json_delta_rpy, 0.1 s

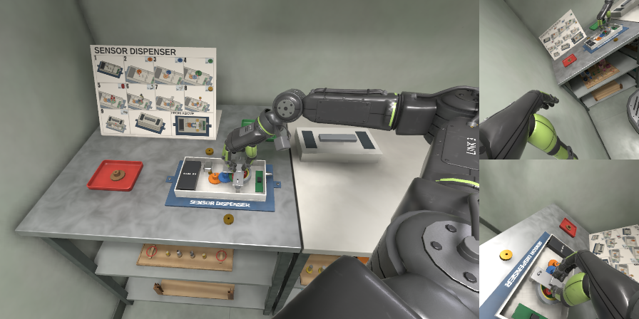R 443 -305 873, 3 3 -100, 64 76 4, 12, tips 15 34 124, 23 60 125, 6 61 125, -10 43 56, -22 42 51. L 267 414 1075, 0 0 -100, -85 53 0, 96, tips 15 12 123, 21 -106 124, 4 -106 125, -13 -107 122, -28 -104 102. Base. Head -36 45. Camera 86 -47 1344, 57 -41 -71, -59 -81 0

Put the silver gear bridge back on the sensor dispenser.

{"right": {"position": {"x": 0.3, "y": 0.7, "z": -0.4}, "grip": 0.00}}
